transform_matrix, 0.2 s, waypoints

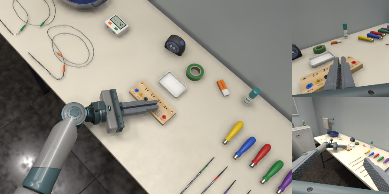R 596 -19 402, -18 95 -27, 97 13 -21, 128. L 518 703 40, 94 26 -21, 26 -96 0, 5. Camera 440 331 934, 5 41 -91, 100 2 7
right matrix: 0.169 0.969 -0.182 0.596 0.300 0.126 0.945 -0.019 0.939 -0.214 -0.270 0.402; gripper: 0.128
left matrix: 0.202 0.265 0.943 0.518 0.051 -0.964 0.260 0.703 0.978 -0.004 -0.208 0.040; gripper: 0.005

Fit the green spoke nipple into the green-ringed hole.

right matrix: 0.168 0.969 -0.182 0.596 0.300 0.126 0.946 -0.019 0.939 -0.213 -0.269 0.402
left matrix: 0.203 0.264 0.943 0.518 0.052 -0.964 0.259 0.704 0.978 -0.003 -0.210 0.039; gripper: 0.007
